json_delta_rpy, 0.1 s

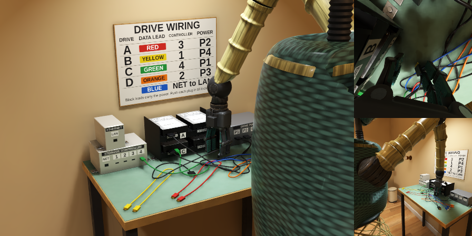R 681 -179 36, -1 5 -100, -96 -28 0, 54. Base. Camera -493 692 619, 82 -49 -30, -52 -85 -3

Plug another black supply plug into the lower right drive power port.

{"arm": {"position": {"x": -7.5, "y": 3.0, "z": 1.3}}}
